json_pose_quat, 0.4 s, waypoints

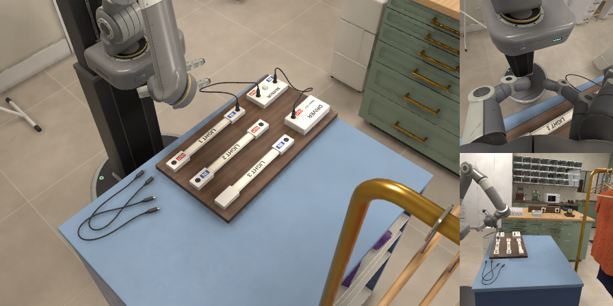R 295 -45 1061, -69 35 -63, 41 91 5, 21, tips 0 -23 158, 30 124 157, 0 21 160, -30 123 159. Base. Camera 1172 -621 1988, -46 43 -77, 72 70 -3
{"arm": {"position": [0.295, -0.045, 1.061], "rotation": [0.415, -0.182, -0.884, -0.113], "gripper": 0.021, "thumb": [0.000, -0.023, 0.158], "index": [0.030, 0.124, 0.157], "middle": [0.000, 0.021, 0.160], "ring": [-0.030, 0.123, 0.159]}, "base": [0.000, 0.000, 0.000]}

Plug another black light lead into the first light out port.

{"arm": {"position": [0.329, -0.123, 1.041], "rotation": [0.343, -0.378, -0.838, -0.193], "thumb": [0.000, -0.024, 0.158], "ring": [-0.030, 0.125, 0.157]}, "base": [0.001, 0.000, 0.001]}
